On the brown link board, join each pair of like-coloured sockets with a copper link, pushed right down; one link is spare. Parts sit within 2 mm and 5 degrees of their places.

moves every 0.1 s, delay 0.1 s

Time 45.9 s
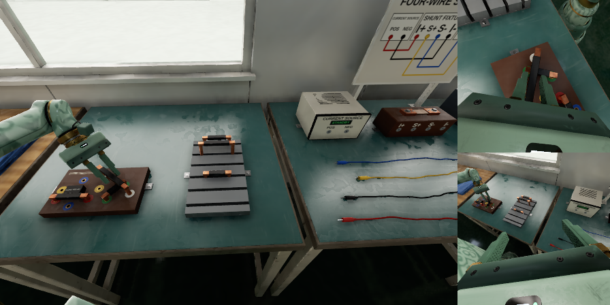C545 R570523287456557569580489560110e638539214 L415614337552578465445500417025e379556285

L504478502500497500509
L518478511500493499500
L534484520499490499500
L545490526499490499500
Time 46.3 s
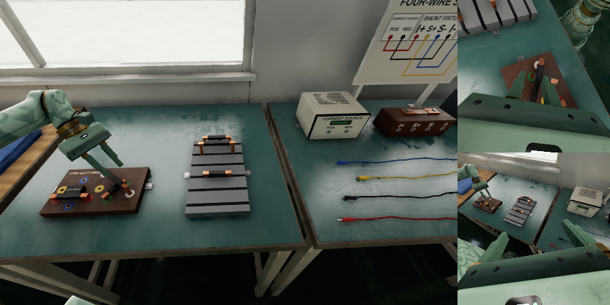C545 R570523287456557569580488560110e638539215 L422606342555578470453500412034e380556287

L549493529500490499500
L550496529500490499500
L550496529500489499500e528518522
L549496530501489500500e530517521
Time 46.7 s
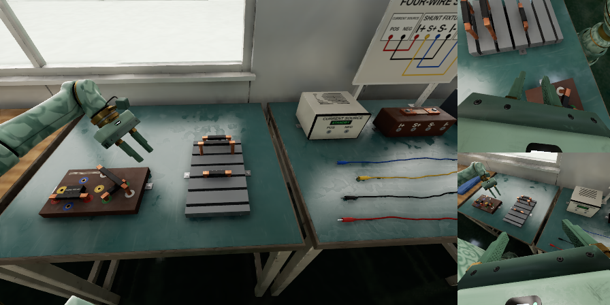C545 R570523287456557569580488560110e638539215 L444603355560577478466499406034e390563297

L549497530501489500500
L550496530500488499500
L550497530500488499500
L549497530501489499500
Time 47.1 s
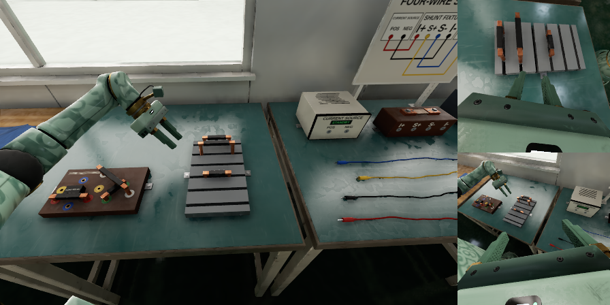C545 R570523287456557569580488560110e638539215 L465602368563576488482499402034e405567307

L549497530501489499500
L548498529501490500500
L546501527501490500500
L535506521501490500500
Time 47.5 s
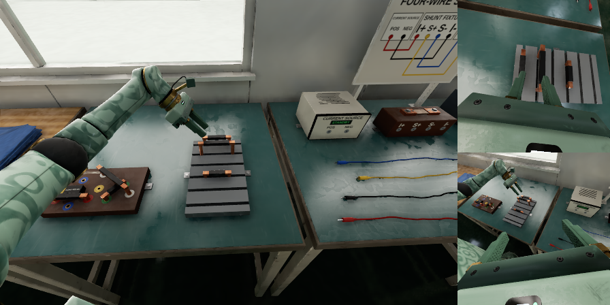C545 R570523287456557569580489559110e638539215 L485601380565576498497499400034e423566315

L522509514500491499500
L510506508500494499500
hold
hold
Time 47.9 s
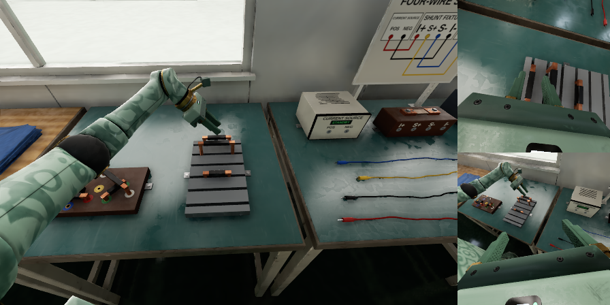C545 R570523287456557569580489560110e638539215 L491604384566576503506499400034e428567316

hold
hold
L499507500501500501500
L499514500
L499518499
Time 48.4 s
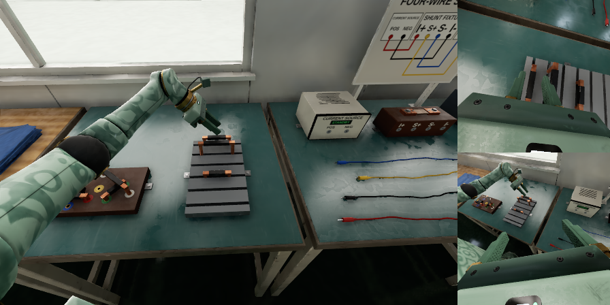C545 R570523287456557569580489560110e638539215 L491606384565576504506500400034e428568315

L499517499500499500500
L500513500
L500509500
hold
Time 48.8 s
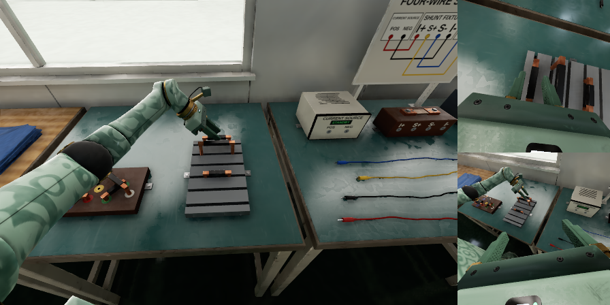C545 R570523287456557569580489560110e638539215 L491613384565576504506500400034e429570315

L500501499
L500499500500500500466
hold
hold
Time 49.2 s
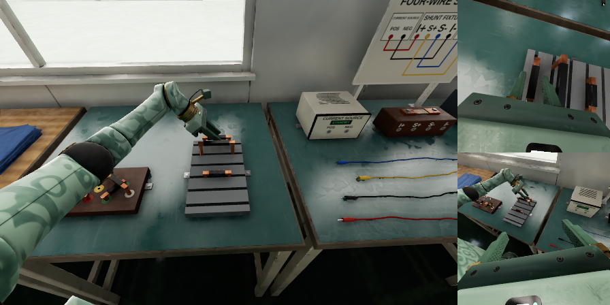C545 R570523287456557569580489560110e638539215 L491613384565576504506500400014e430570315

L500499499
hold
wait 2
L500489500e500499500
L498479499500498500500
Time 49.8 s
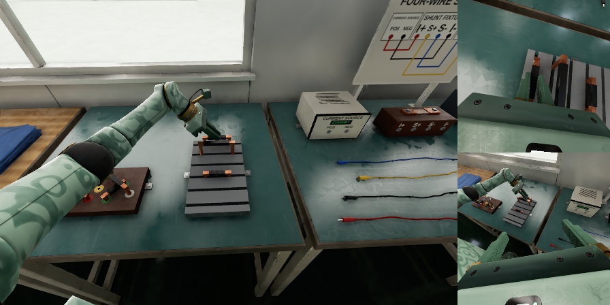C545 R570523287456557569580489560110e638539215 L491613384565576504506500400015e429570314

L490477495500492501500
L478482490500487500500
L466487483500485499500
L457491478500485499500
